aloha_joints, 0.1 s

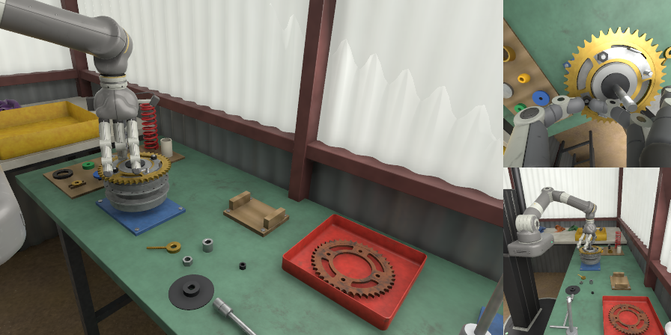R joints -96 64 -87 124 44 88 62, 425 223 883, 0 0 -100, -38 -92 0, 7, tips 0 -17 159, 30 124 157, 0 13 161, -30 124 157. Torso joints 704. Base. Camera 140 -581 1243, 61 66 -44, 75 -66 5
[-1.669, 1.116, -1.523, 2.171, 0.761, 1.532, 1.076, 0.05, 0.000, -0.017, 0.159, 0.030, 0.124, 0.157, 0.000, 0.013, 0.161, -0.030, 0.124, 0.157, 0.704, 0.000, 0.000, 0.000]

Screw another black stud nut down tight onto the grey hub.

[-1.673, 1.155, -1.542, 2.175, 0.770, 1.575, 1.202, 0.00, 0.000, -0.015, 0.157, 0.030, 0.124, 0.157, 0.000, 0.009, 0.159, -0.030, 0.123, 0.158, 0.704, 0.000, 0.000, 0.000]
